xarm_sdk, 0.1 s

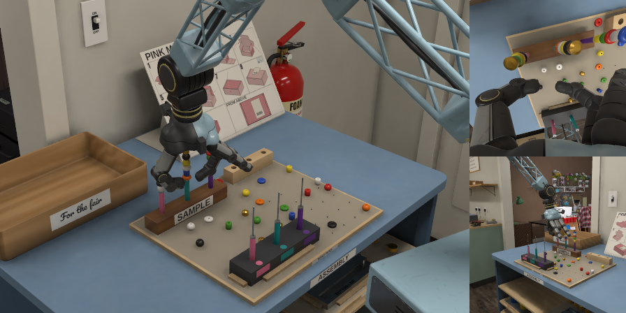R 732 260 134, 14 -8 -99, 4 -100 9, 26, tips 0 -26 158, 30 122 159, 0 24 160, -30 125 157. Camera -453 796 919, 77 -42 -49, -47 -88 1
arm.set_servo_cartesian([731.7, 260.5, 134.4, 174.9, -8.1, 3.2])
arm.set_gripper_position(148)
arm.move_thumb(0.0, -26.2, 158.0)
arm.move_index(30.3, 122.4, 159.1)
arm.move_middle(0.0, 23.6, 160.1)
arm.move_ring(-30.3, 124.5, 157.1)

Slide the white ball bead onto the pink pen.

arm.set_servo_cartesian([731.7, 260.1, 76.6, 174.9, -8.5, 3.2])
arm.set_gripper_position(149)
arm.move_thumb(0.0, -26.4, 157.8)
arm.move_index(30.3, 125.4, 156.1)
arm.move_middle(0.0, 23.8, 160.2)
arm.move_ring(-30.3, 125.0, 157.1)
